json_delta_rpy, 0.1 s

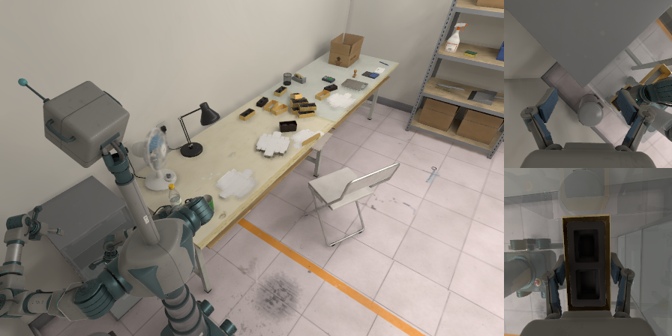R 435 123 689, -9 40 -91, 99 0 -10, 66. L 631 204 995, 29 -29 -91, -71 -70 0, 96. Base. Camera -677 240 2148, 49 -57 -66, -77 -63 -3

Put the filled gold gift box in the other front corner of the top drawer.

{"right": {"grip": 0.84}}
